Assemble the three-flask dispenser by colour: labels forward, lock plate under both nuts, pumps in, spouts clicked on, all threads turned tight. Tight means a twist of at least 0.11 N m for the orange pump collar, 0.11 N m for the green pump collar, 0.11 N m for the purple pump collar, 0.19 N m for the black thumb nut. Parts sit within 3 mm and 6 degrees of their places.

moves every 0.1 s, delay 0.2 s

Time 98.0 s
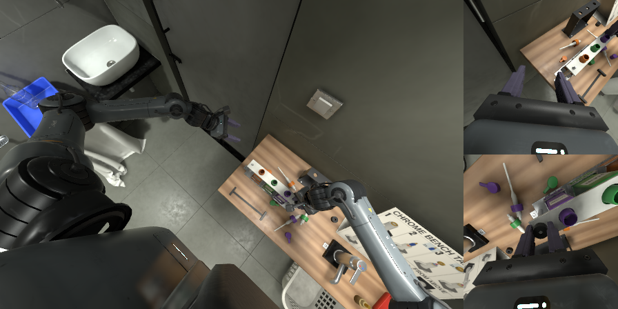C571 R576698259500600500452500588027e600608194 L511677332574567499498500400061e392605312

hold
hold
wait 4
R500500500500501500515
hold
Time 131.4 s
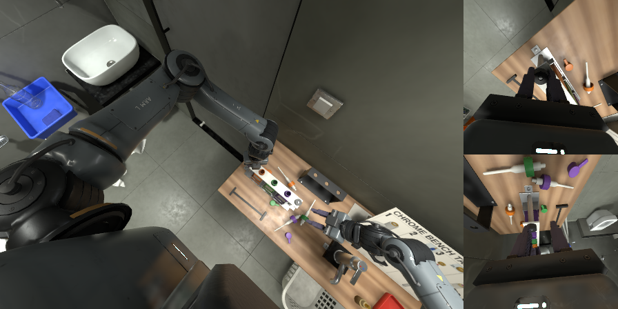C571 R580689248451582530448500415039e609587166 L524699304500600500600500493027e469587329

L500500500500553500500e507492498
L500500500500553500500e504495499
L500500500500553500500e503498499
L500500500500553500500e499503500
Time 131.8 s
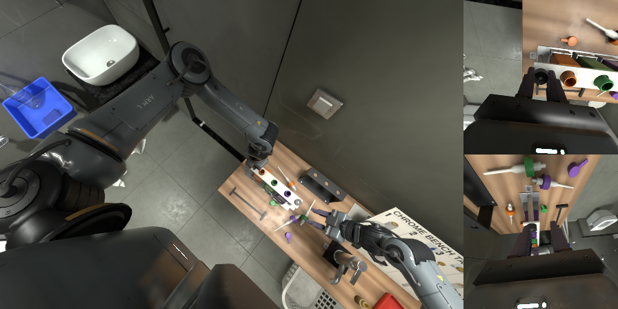C571 R583688245451582530448500415039e613586164 L528698302500600500563500423027e476581326

L500500500500553500500e499502500
L500500500500553500500e500500500
L500500500500553500500e500502500
L500500500500553500500e500500500
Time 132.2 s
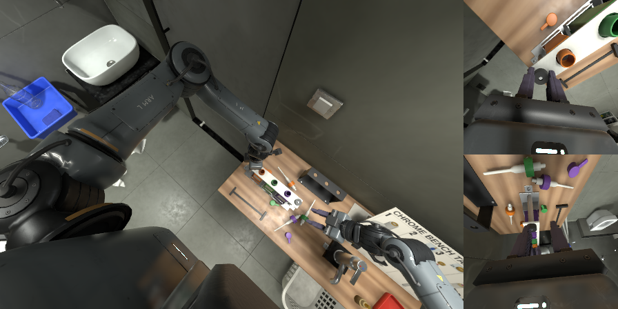C571 R583688245451582530448500415039e613586164 L528698302500600500488500401027e477581326

L500500500500553500500e502499499
L500500500500554500500e500499500
L500500500500554500500e503498499
L500500500500555500500
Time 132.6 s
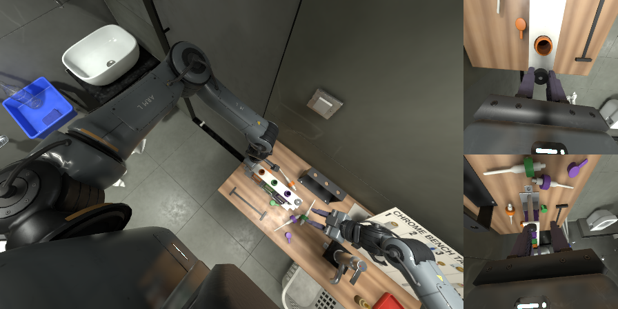C571 R583688245451582530448500415039e613586164 L528698302500600500421500439027e477581326

L500500500500556500500
L500500500500553500500
L500500500500534500500
hold
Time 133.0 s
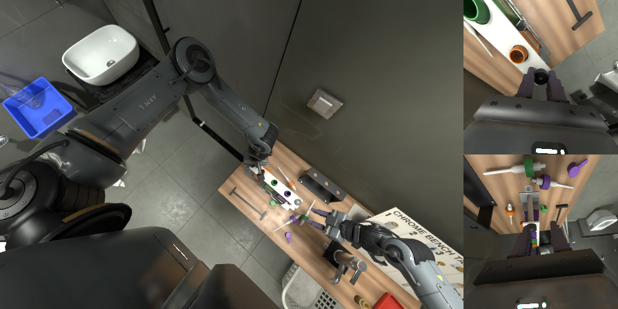C571 R583688245451582530448500415039e613586164 L528698302500600500401500513027e479577325

L500500500500505500500
hold
L500500500500503500511
hold
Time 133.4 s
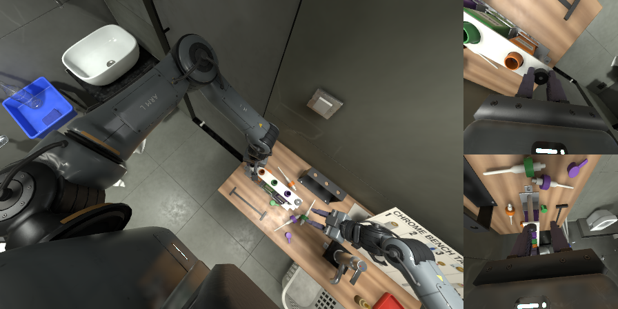C571 R583688245451582530448500415039e613586164 L528698302500600500405500531027e481575324

hold
hold
hold
hold
hold
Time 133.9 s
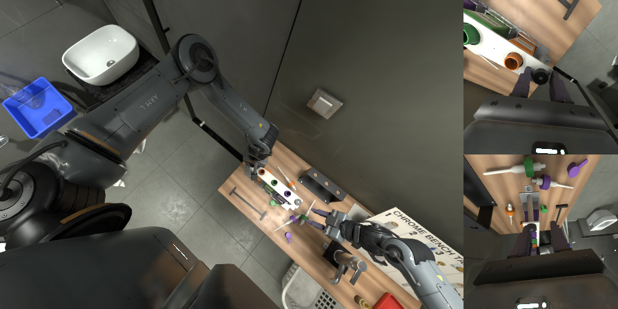C571 R583688245451582530448500415039e613586164 L528698302500600500405500533038e481575324

hold
R500503500498504501503 L500498500500495500500
R500506500494511501500 L500495500500488500500
R499511500488520501500 L500492500500478500500
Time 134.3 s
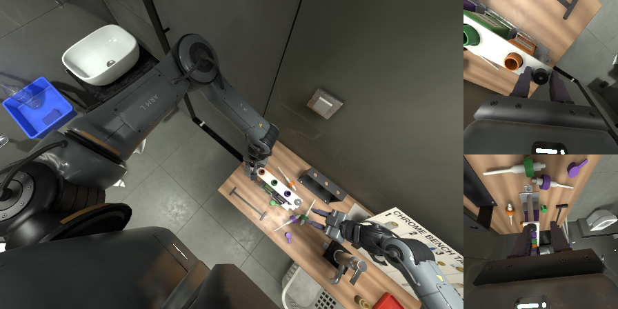C571 R583688245451582530447499415039e613586164 L528698302500600500405500533038e481575324

R499516500484528502500 L499489500500469500500
R499519499481534503500e498509505 L499486501499463500500
R499520497480537503500e498510508 L498485503498460498500
R498520498479538503500 L496486508495463494500
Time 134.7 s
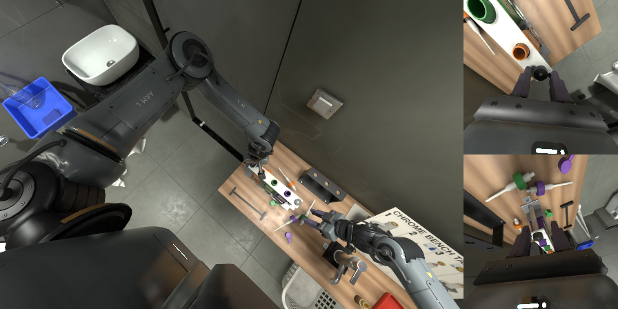C571 R583694245459587529422483440042e612589164 L528694302500600500400500495038e478575326

R497520497479539503500 L492487513492468490500
R497520498479539503500 L489489518490472487500
R498520497478539503500 L488491520489475485500
R497519497478538503500 L487491522489477484500
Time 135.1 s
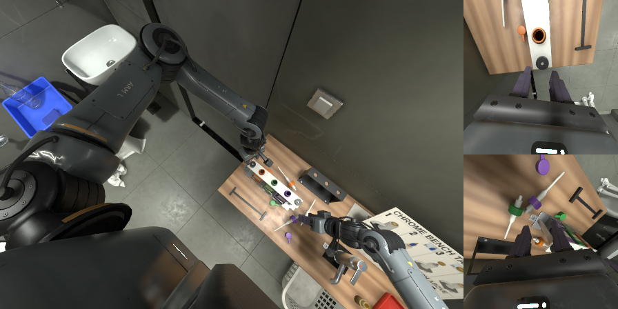C571 R579704246470594519405468508042e606597172 L521688310516598492420508440038e453577337

R497519497479538503500e493514522 L488490523489477483500
R497518497480536503500e492513521 L487491523489477483500
R497515497482532503500e491514519 L487490523490477484500
R497511498487523502500e493510513 L487489524490477484500
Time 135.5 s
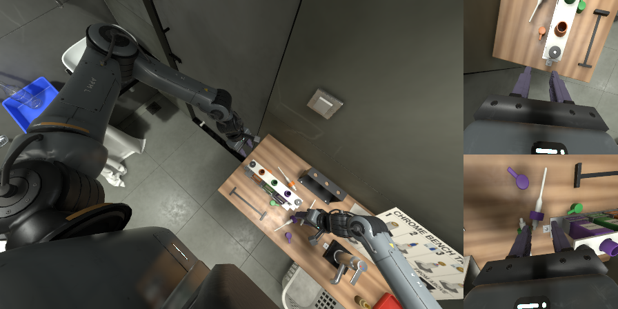C571 R578712245473596506425475561042e604602180 L516684318540591487445512417038e430579338

R498507498492514500500 L488490524490477484500
R500503499496507500500 L488491522490479485500
L489491519491482487500
L492493515494486490500
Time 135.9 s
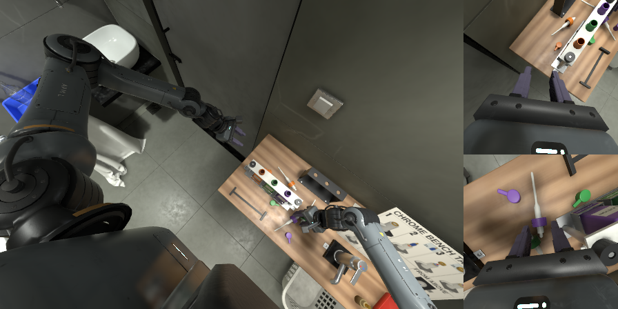C571 R576716245471596498448486584042e601607186 L510680329564577492480507402038e407581334

L495496509497491494500
L498499504498496497500
hold
hold
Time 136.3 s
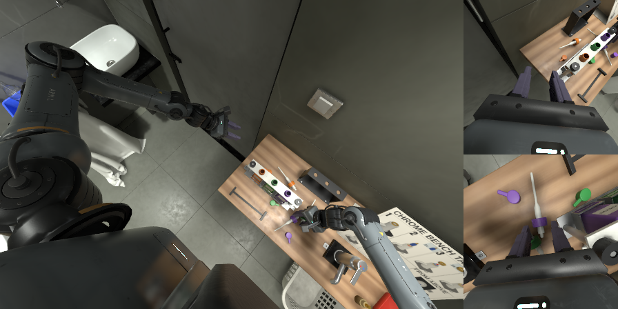C571 R577716244471596498448486585042e601607186 L507677334574567499498500400038e397582330

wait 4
L501500499
hold
hold
hold
R499506500500501501500
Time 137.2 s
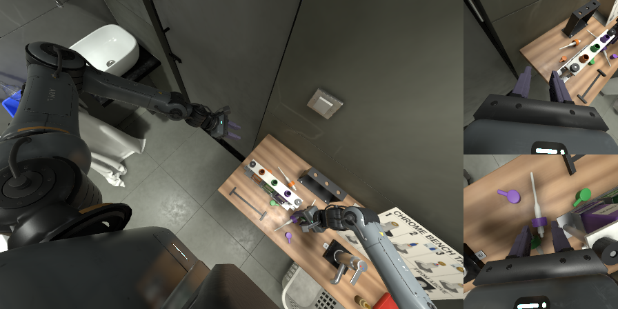C571 R577716244471596498448486584042e601607186 L508677334574567499498500400038e397582330

R498511500
R496514499499500501500
R496515499
R497514500
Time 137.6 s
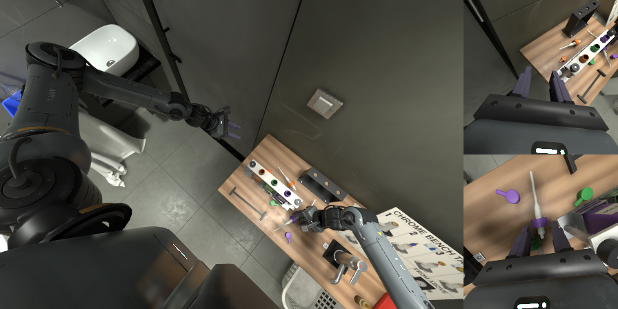C571 R576718244470595498449486585042e600608187 L508677334574567499498500400038e397582330

R498512500
R499510500
R499507500
R499505500
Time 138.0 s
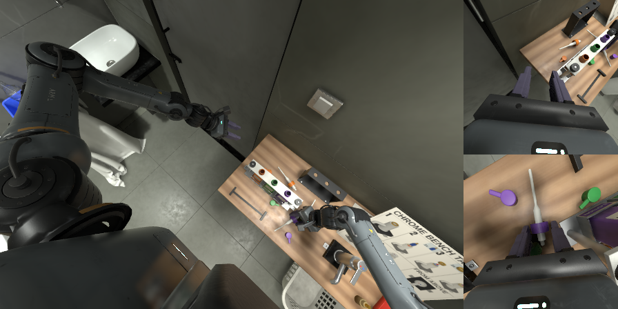C571 R575724244470595497449486585042e597612189 L508677334574567499498500400038e397582330

R500503500
R500502500
hold
hold
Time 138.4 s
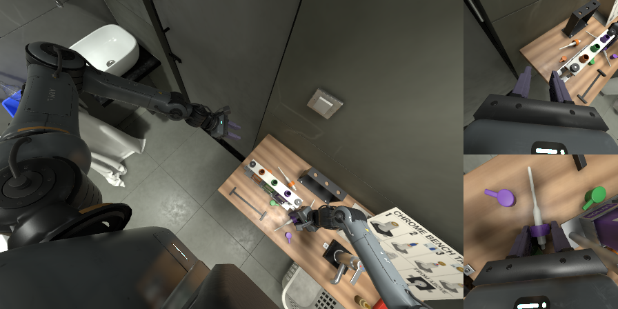C571 R575727244470595497449486585042e596613190 L507677334574567499498500400038e397582330

R500500500500500500485
hold
hold
hold
hold
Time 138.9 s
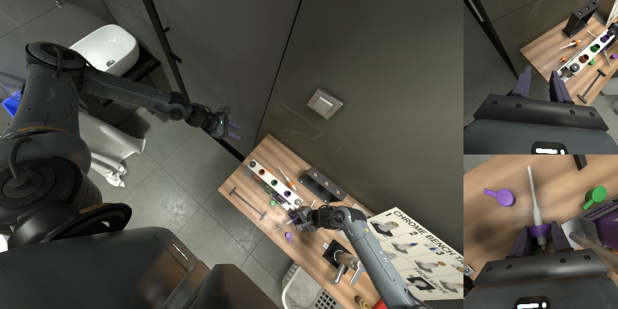C571 R575727244470595497449486585041e596613190 L507677334574567499498500400038e397582330

hold
R500500500500500500492
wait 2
R500494500
R500486500502500499500
R499476500505497498500
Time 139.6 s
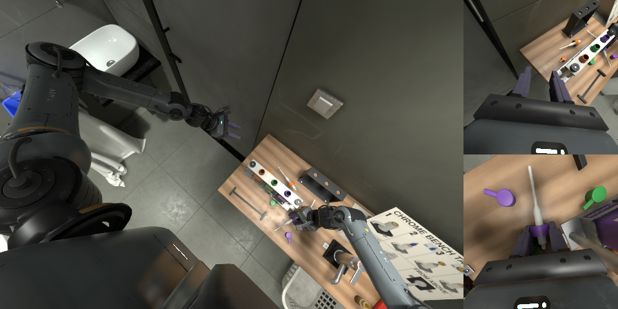C571 R574727244470595497449486585035e596613190 L507677334574567499498500400038e397582330

R495468499509493497500 L500501500
R488465498515487496500e515479465
R482465497520482495500e512478458
R478465497523480495500e508480455
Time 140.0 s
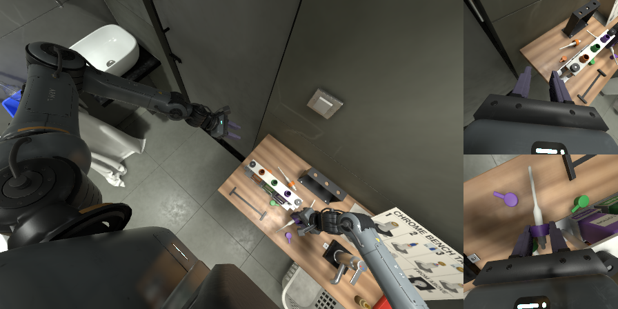C571 R573715244474596505442480579035e601608182 L507677335574567499498500400038e397582329

R477464498524480495500
R478463500524480495500
R480461502524479495500
R484460508524479495500
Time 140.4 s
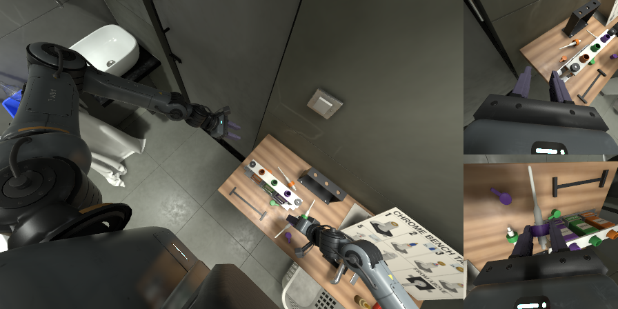C571 R567699240476592530420464548035e608599161 L511677332574567498498500400038e401582327

R487460513524480495500
R489459516524480495500
R491459517524480494500
R493460520524479494500
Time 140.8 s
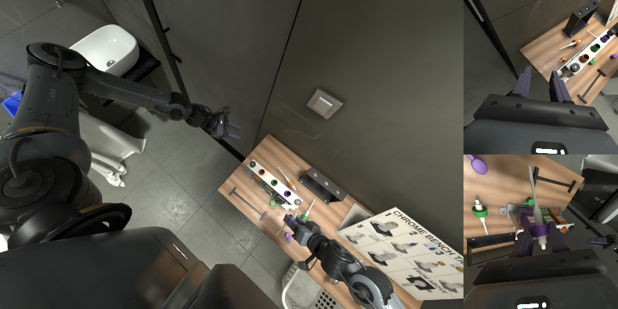C571 R560681244470579553408461507035e607592146 L511677332574567498498500400038e401582327

R496464523524479495500
R503474530524479495500e504500510
R509486535524480494500e506506521
R512494535522482495500
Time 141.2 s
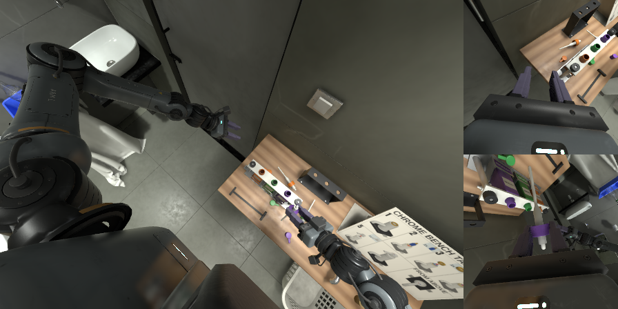C571 R558665254457560567410474465035e607588142 L511677332574567499498500400038e401582327

R512500529519484496500
R509501520513489497500
R505501512508494498500
R503501506504497499500
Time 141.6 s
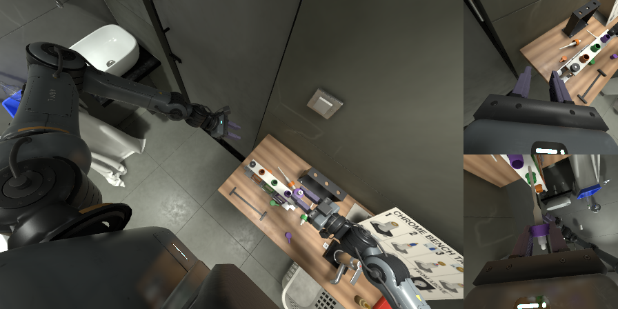C571 R560663270442542570422496437035e606593155 L507678334574567499498500400038e397582330

hold
hold
hold
hold
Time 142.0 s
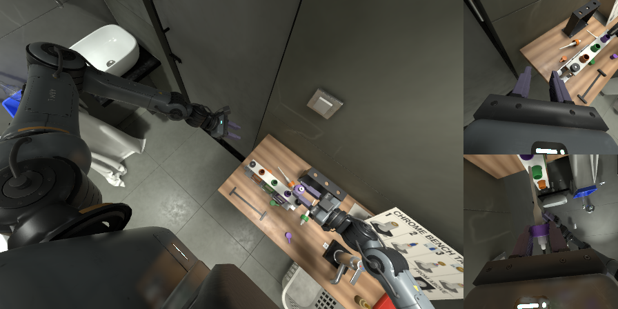C571 R561663273439539569425500434035e606595159 L507678334574567499498500400038e397582330

R500504500500500499500
R500509500499500499500
R500516500
R500522500
R499526500
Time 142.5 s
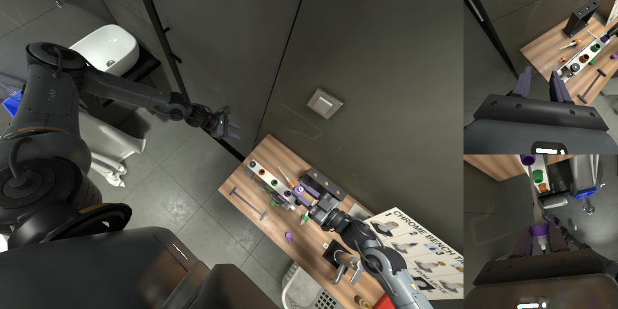C571 R561666273440540569425500434035e606595159 L507678334574567499498500400038e397582330

R500527501
R500528501
R500528500
R500527499
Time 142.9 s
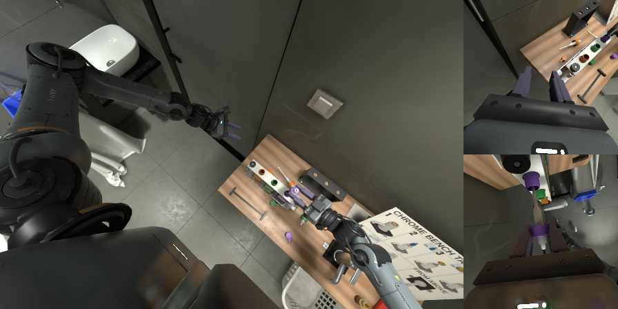C571 R561679273439540569425500434035e603602164 L507678334574567499498500400038e397582330

R500524500e496510510
R500518500
R501512500
R501510499
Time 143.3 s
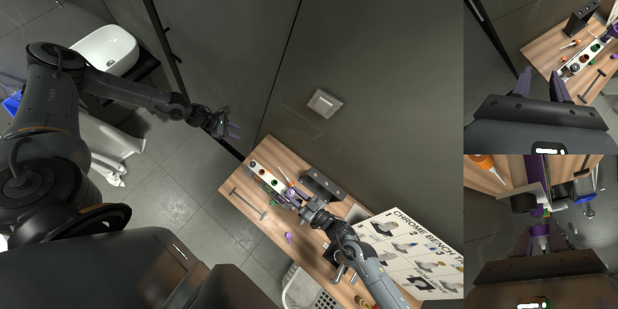C571 R560689273439540569425500434035e602606167 L507678334574567499498500400038e397582330

R500508500
R500507500500500499500
R500505500
R500504500
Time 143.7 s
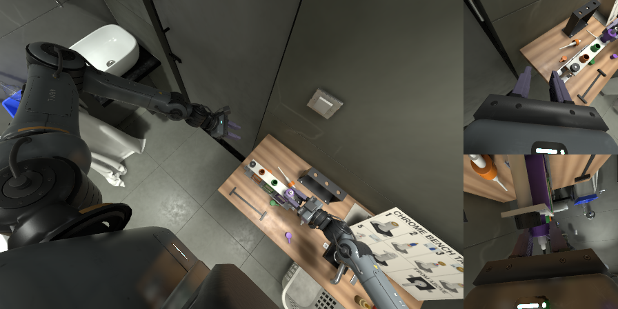C571 R561693273440540569425500434035e601609169 L507677334574567499498500400038e397582330

R500504500
hold
hold
hold
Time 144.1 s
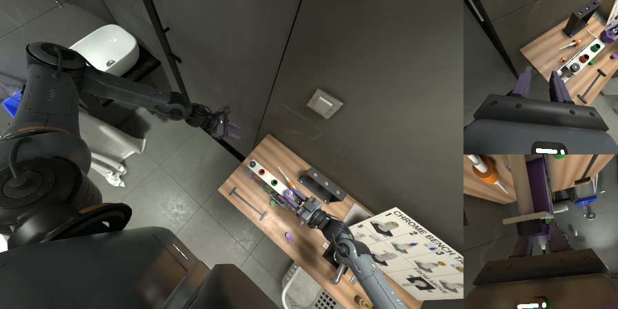C571 R561694273440540569425500434035e600610169 L507677334574567499498500400038e397582330

R500500500500500500500
hold
hold
hold
R500500500500500500511
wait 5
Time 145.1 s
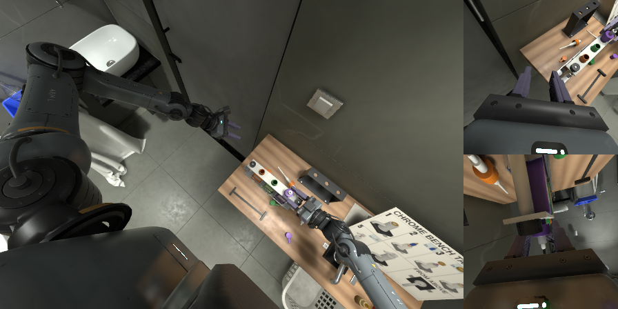C571 R561694273440540569425500434046e600610170 L507677334574567499498500400038e397582330

R502496497
R506490493500501500506
R512483488498506500500
R515478484495512500500
R516480480493519500500
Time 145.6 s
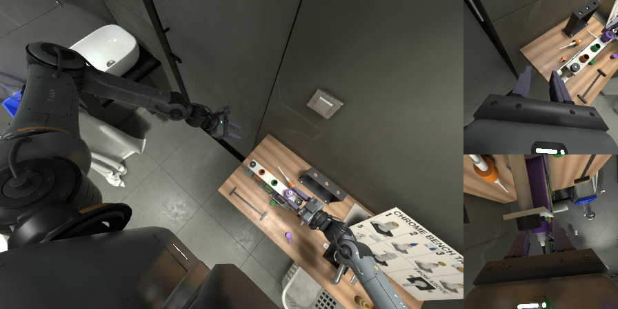C571 R563691271441541570424500436045e601606164 L507677334574567499498500400038e397582330

R517488479492524500500
R517503477491526500500
R518516477490526500500
R518523477490526499500
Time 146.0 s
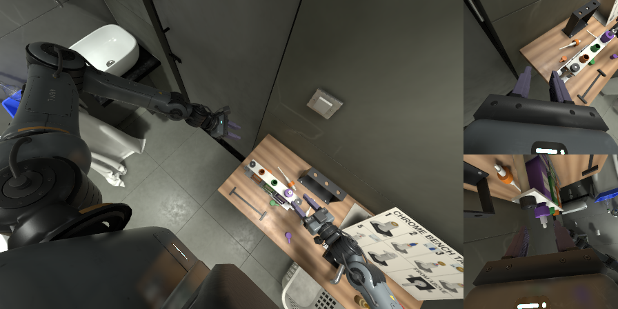C571 R569685263460548578410495457052e601601151 L507678334574567499498500400038e397582330

R517526477491526499500e494505491
R515528478491526500500
R514529481491526500500
R513532483490527499500
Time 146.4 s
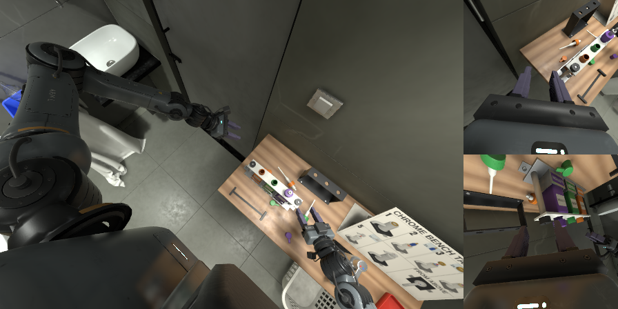C571 R577693253493560580400492497052e598601143 L507678334574567499498500400038e397582330

R511533485490526499500
R509532487491524500500
R508528489492522499500
R505520493494516499500
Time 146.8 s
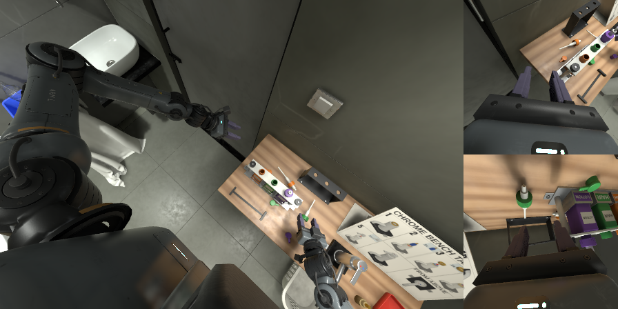C571 R583707245522571567407495537052e594609145 L507677334574567499498500400038e397582330

R502512496496509500500
R502506497498505500500
R501502499
hold
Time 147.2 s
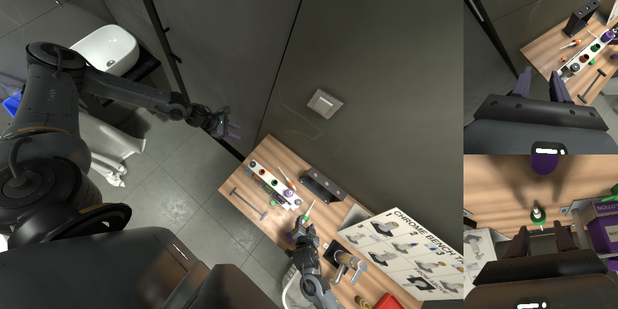C571 R585716241538576553419499559051e590617149 L507677334574567499498500400038e397582330

hold
hold
hold
R502506502499500501500
R504512505498500501500
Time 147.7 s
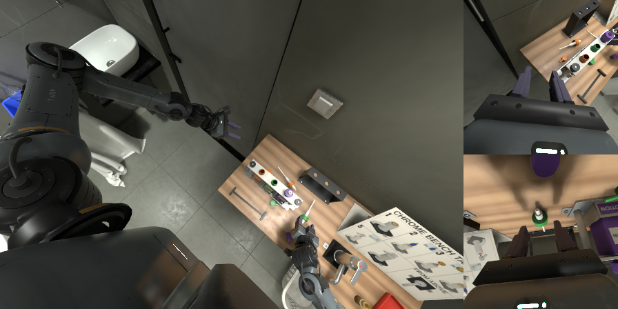C571 R585717241539576552420500560051e590618149 L507677334574567499498500400038e397582330

R505517508498500501500e499506513
R506520508498500501500
R505517506499500501500
R503512503
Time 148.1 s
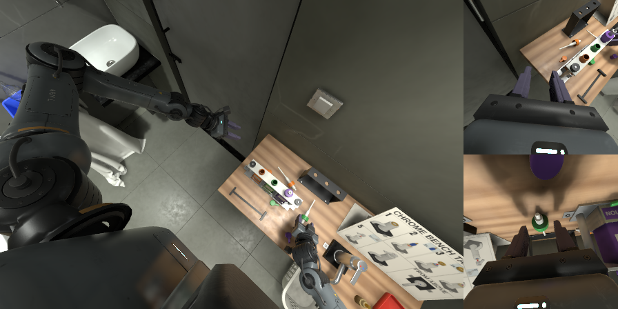C571 R587722243538578550420500560051e589620152 L507677334574567499498500400038e397582330

R501506501
hold
hold
R500500500500500500475
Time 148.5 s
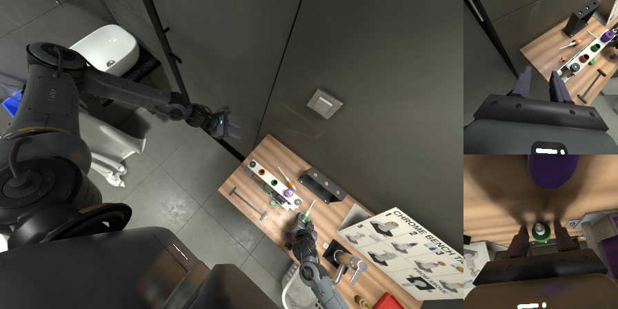C571 R588727245537579549420500560051e588623155 L507678334574567499498500400038e398583330

hold
hold
hold
hold
hold
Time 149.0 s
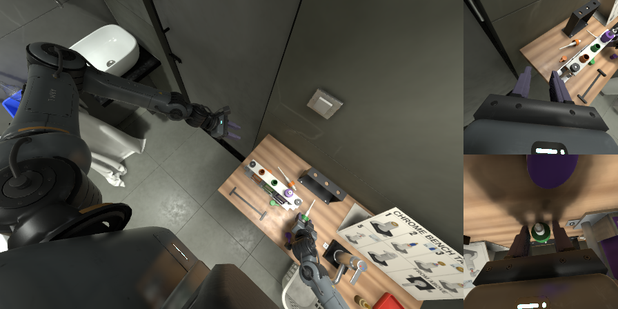C571 R588727245537579549420500560039e588623155 L507678334574567499498500400038e398583330

hold
hold
R500493499501500499500
R499485499502499498500
R499475499499495495500
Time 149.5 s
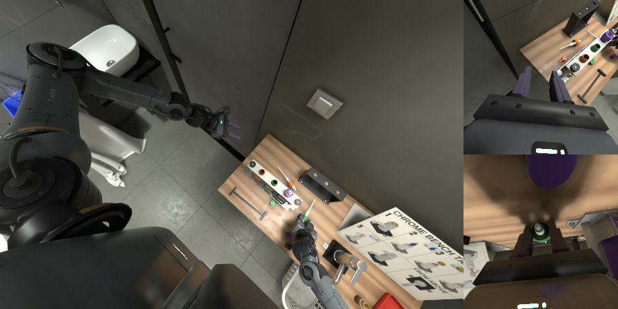C571 R588727245537578550420500560034e588623155 L507678334574567499498500400038e398583330

R499466501495490491500
R497458504488481485500e517479499
R495455506483474479500e518478504
R494454508481470477500e516480507
